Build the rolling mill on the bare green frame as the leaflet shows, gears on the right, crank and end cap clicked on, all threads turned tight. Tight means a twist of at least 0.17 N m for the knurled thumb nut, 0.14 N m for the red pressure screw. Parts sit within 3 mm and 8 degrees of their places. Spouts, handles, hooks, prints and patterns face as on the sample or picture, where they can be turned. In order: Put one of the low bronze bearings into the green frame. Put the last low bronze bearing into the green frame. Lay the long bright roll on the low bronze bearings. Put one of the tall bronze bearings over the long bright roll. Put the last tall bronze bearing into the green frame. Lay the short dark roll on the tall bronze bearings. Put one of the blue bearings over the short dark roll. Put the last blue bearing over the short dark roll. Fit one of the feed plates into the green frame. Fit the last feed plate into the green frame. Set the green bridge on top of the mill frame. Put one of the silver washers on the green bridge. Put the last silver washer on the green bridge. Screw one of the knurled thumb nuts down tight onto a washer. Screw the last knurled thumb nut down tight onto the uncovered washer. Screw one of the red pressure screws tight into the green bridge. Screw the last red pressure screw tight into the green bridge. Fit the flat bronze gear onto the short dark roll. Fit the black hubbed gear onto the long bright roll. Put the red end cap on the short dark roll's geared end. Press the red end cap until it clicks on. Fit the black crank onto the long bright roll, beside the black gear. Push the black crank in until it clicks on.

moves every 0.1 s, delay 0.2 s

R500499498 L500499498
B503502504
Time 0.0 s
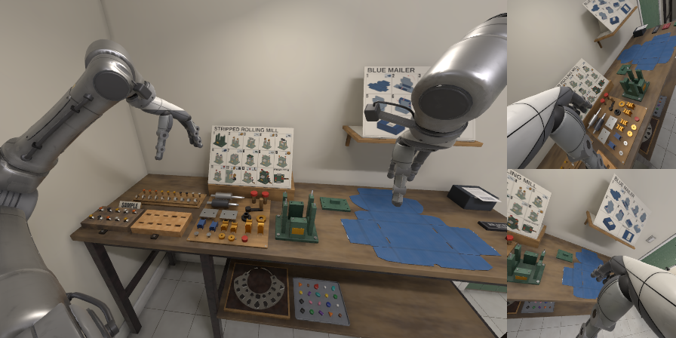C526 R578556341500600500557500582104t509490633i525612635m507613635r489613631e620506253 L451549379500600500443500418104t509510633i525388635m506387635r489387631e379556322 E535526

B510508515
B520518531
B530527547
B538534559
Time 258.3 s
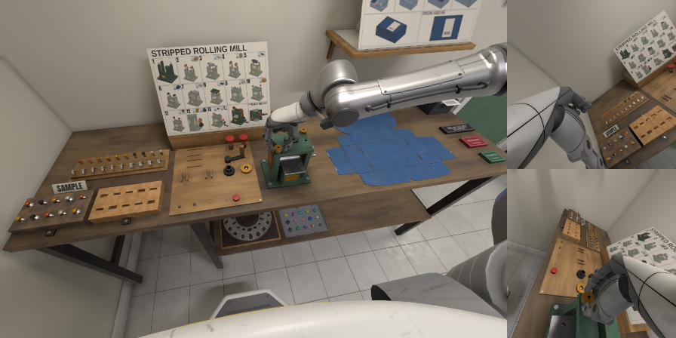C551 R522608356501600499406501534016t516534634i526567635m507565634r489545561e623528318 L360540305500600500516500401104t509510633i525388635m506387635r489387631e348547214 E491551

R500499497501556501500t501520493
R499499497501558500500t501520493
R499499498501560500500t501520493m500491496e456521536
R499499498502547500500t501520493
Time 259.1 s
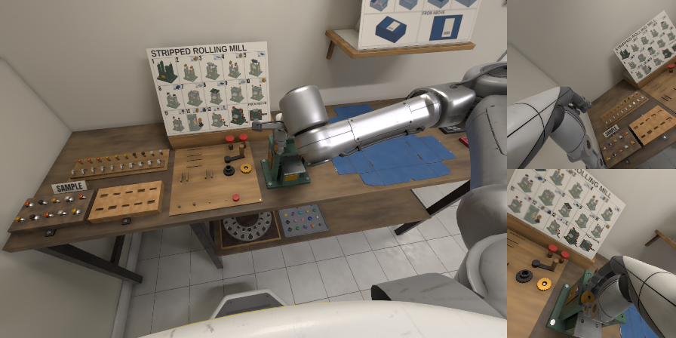C551 R522608356500600500503500600016t516534634i526568636m506565635r488547560e611550330 L360540305500600500516500401104t509510633i525388635m506387635r489387631e348547215 E491551

R501499499500500500500t500521493
Rt500521493m500492497
Rt500521493
Rt500521493
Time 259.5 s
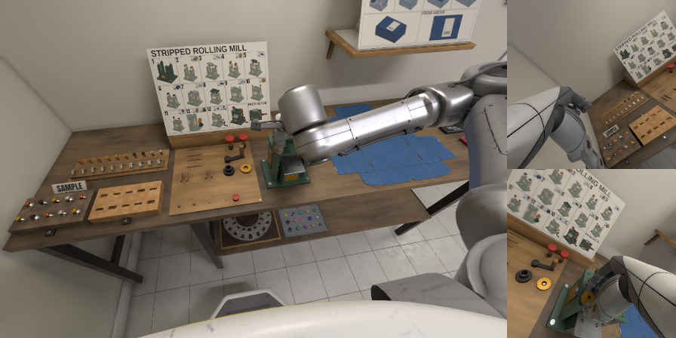C551 R522608356500600499503501600016t516534634i526568636m506565635r488547560e610550330 L360540305500600500516500401104t509510633i525388635m506387635r489387631e347547215 E491551

R500499499501492500500t500513496i499492498m500495498
R499499499501471500500t500502500i500499500m500499500
R499499499500451500500t500499500i500501500m500501500e538487473
R500499498500442501500
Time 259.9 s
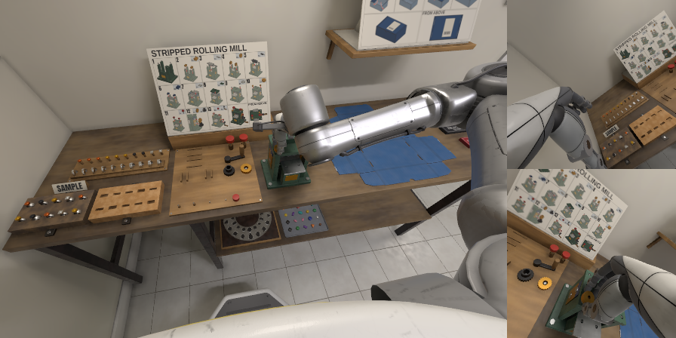C551 R522607356501600500495500600016t516534634i526568636m506565635r488547560e611550330 L360540305500600500516500401104t509510633i525388635m506387635r489387631e348547215 E491551

R500499498500442501500i500501500m500501500
R500499499500447501500t500499500i500501500
R500500499499451501500t500497500i500503500m500502500e501465495
R501499500499455502500
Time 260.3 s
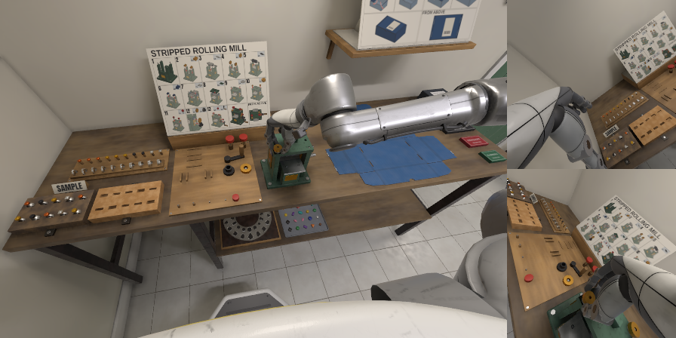C551 R521607356502600500426501567020t516532634i526570636m506568635r488547560e624544319 L360540305500600500516500401104t509510633i525388635m506387635r489387631e347547215 E491551

R502498501500458501500m500502499
R501498501500459501500m500501499e485499513
R501499500500453500500m500502500r500498504e482519519
R500499498499446500500r500499505
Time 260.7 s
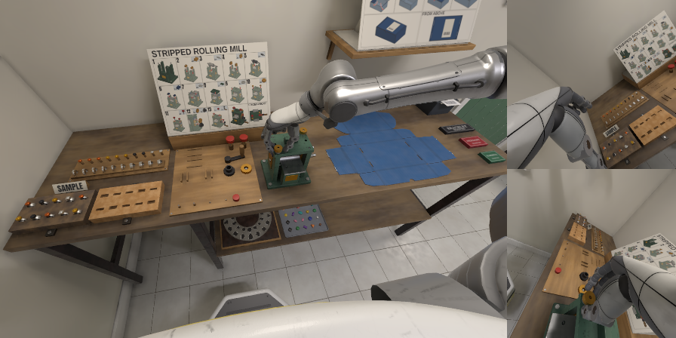C551 R522608356501600501401501511025t515530634i526573636m506570635r488547560e623531319 L360541305500600500516500401104t509510633i525388635m506387635r489387631e348547215 E491551

R500498498499441500500i499499499r501499506
R499498498499440499500t500501500i499496499m501500500r501498508
R500499498499440499500t501504500i500494500m501496500e451516531
R500499498499441499500i500496500
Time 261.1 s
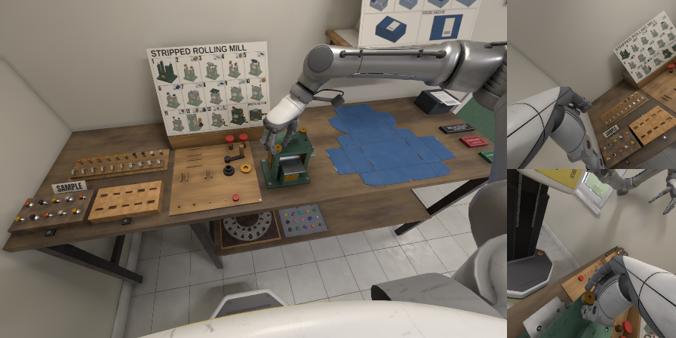C551 R521607356499600501420500440026t515530634i526572635m506571635r489545566e614539327 L360540305500600500516500401104t509510633i525388635m506387635r489387631e347547215 E491551

R501499499500440498500t501504500i500495500m500496500e449509524
R501500499500445498500t500499500i500500499m500495500
R502500499500482498500t500502500i500498500m500499500e481502508
R502500499500526498500t501511497i499493498m500496498r500500498
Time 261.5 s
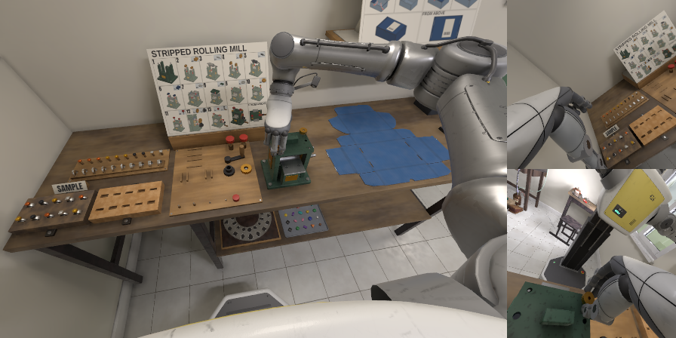C551 R521608356498600500490500401020t515532634i526568636m507568635r489543571e596545338 L360541305500600500516500401104t509510633i525388635m506387635r489387631e348548214 E491551

R505499500500552498500t502520494i498490497m499493496r500500497e537495484
R505499499500558499500t502523492i498488496m499491496r500500497e544493479
R504499498500559500500t502522492r500500497e545488475
R503499498500560500500t502522493i498487496r500500497
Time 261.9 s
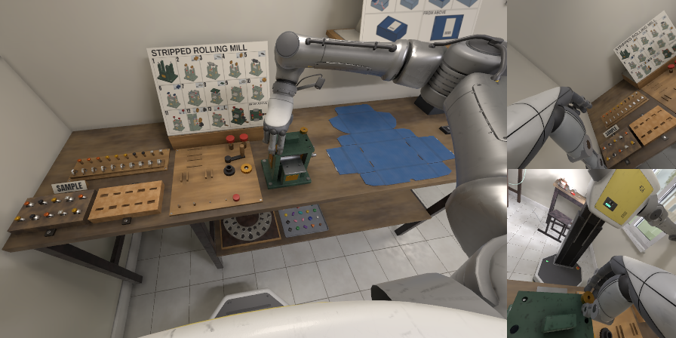C551 R521607356500600500466500406017t516533634i526567635m507565634r489544569e599544337 L360540305500600500516500401104t509510633i525388635m506387635r489387631e348547214 E491551

R503500498500560500500t502522493r500500497
R503500498501559500500t502522493r500500497e533477472
R503500497501554500500t502522492r500501497
R502499496500547501500t502521492r500501497
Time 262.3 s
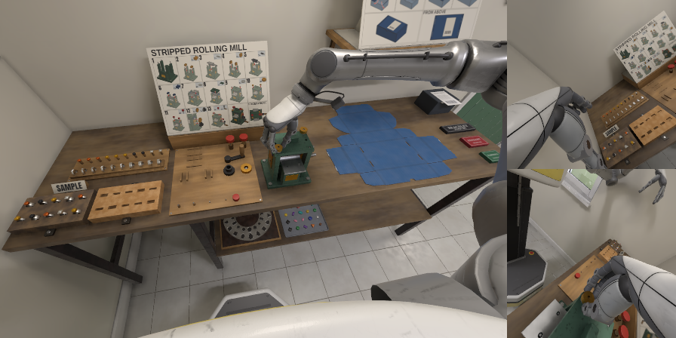C551 R521607357501600500404501471016t516534634i526567636m506564634r489544565e616538326 L360540304500600500516500401104t509510633i525388635m506387635r489387631e348547215 E491551

R501500496500543501500t501521493e517516487
R500500495500545501500t501521493r500501498e514544492
R500500496501550500500t501522492e508550500
R500499496501555500500t501522492r499501499
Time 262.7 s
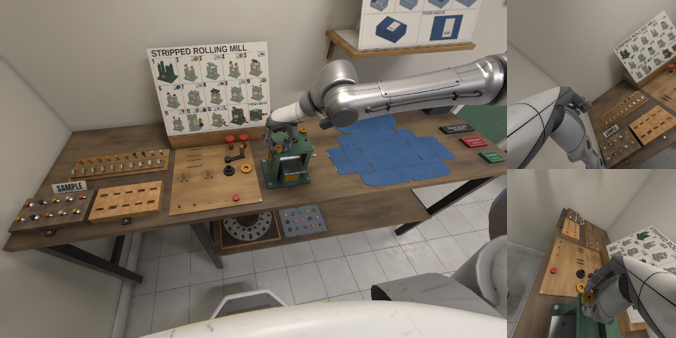C551 R522607356501600499407501536016t516534634i526567636m506564634r489545562e624534318 L360540305500600500516500401104t509510633i525388635m506387635r489387631e348547215 E491551

R499499497502558500500t501521492r499501499
R498499497502559500500t501521493i497486495
R498499498502557500500t501518494i498488496m500493497e456515534
R499499498501523500500t500508498i499495499m500497499
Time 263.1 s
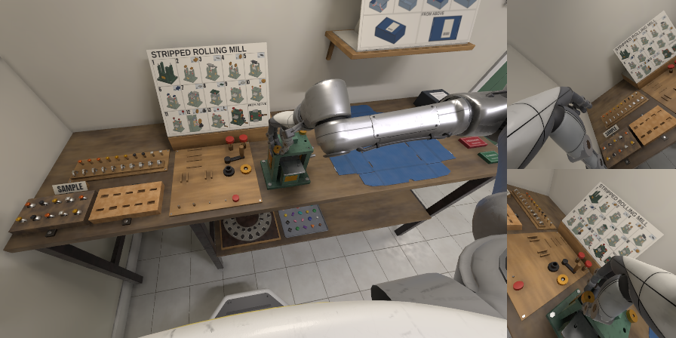C551 R521608356500600499458501591015t516534634i526568636m506565634r489546560e623551321 L360541305500600500516500401104t509510633i525388635m506387635r489387631e347548215 E491551

R499499498501478500500t500501500i500501500m500501500e514488490
R500499498500450500500t500500499
R501499498500442501500i500501500m500501500
R500499499500444501500t500499500i500501500
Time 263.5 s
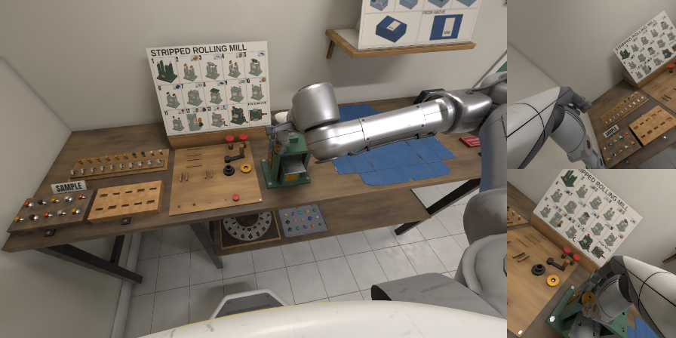C551 R521608356501600499468501595018t516533634i526569636m506566634r488546560e617552325 L360540305500600500516500401104t509510633i525388635m506387635r489387631e348547215 E491551

R500499499500447501500t500498500i500502500m500501500e508466490
R500499499500451501500t499497501i500503500m500503500
R501498500500454501500t500498500
R501498501500456501500
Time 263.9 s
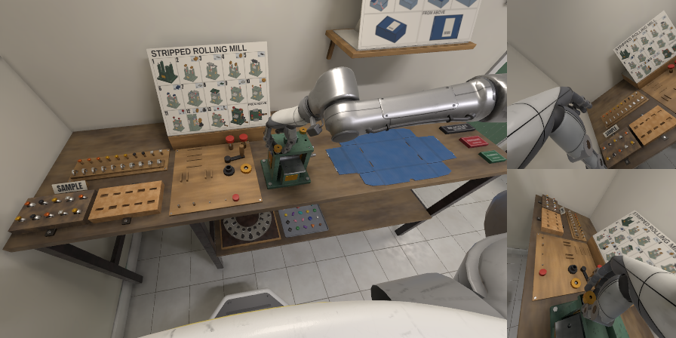C551 R521608356502600500411502545022t515532634i526571636m506568635r488546560e626542318 L360540305500600500516500401104t509510633i525388635m506387635r489387631e347547215 E491551

R501498500500452501500m501501500r500498504e482514518
R500499499499446500500r501497507
R500500498499442500500i499499499m501501500r501498508
R499498498499440500500t500499501i499497500m500501501r500499507
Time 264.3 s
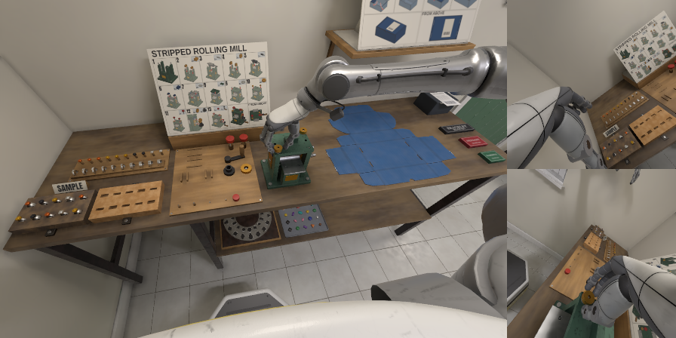C551 R522608357500600501402500482025t515530634i526573636m506571635r489545562e621536322 L360540305500600500516500401104t509510633i525388635m506387635r489387631e348547215 E491551

R500499498499440499500t500503501i500494500m500497501
R500499498499440498500e447511530
R501500498500441498500t501506500i500493500m500495500
R501499499500442498500t500501500i499498500m500494500
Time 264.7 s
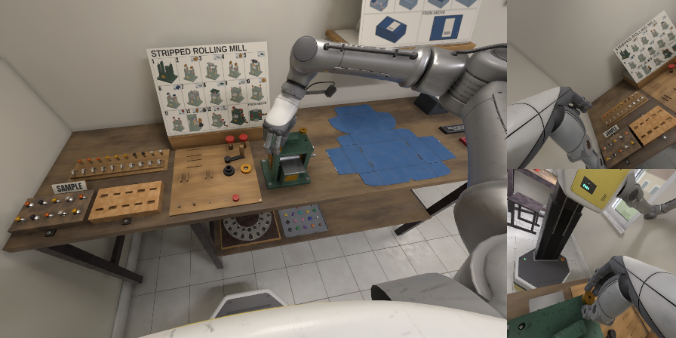C551 R521608356499600501447500415022t515531635i526569636m507570636r489543571e607546332 L360540305500600500516500401104t509510633i525388635m506387635r489387631e347547215 E491551

R502500499500473498500i499499499m500497500e475503510
R502500499500518498500t501510497i499494498m500498498
R504500499500548499500t502519495i499488497m500495497r500501497e534495486
R504499499500558500500t503526491i498485495m500491495r500500497
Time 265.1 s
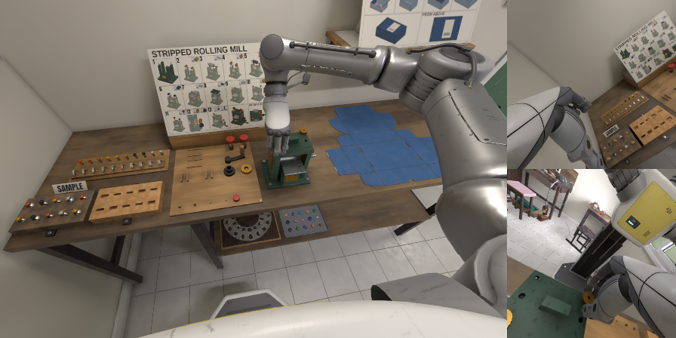C551 R521608356499600500497500400019t515532635i526568636m507566636r489543571e592548340 L360541305500600500516500401104t509510633i525388635m506387635r489387631e348547214 E491551

R503499499500559500500t503525491r500500497
R503500498500559500500t502525491i497485495m499490496r500500497e545489472
R503499498500559500500t502524491r500500497
R503500498500558500500t502524491r500501497
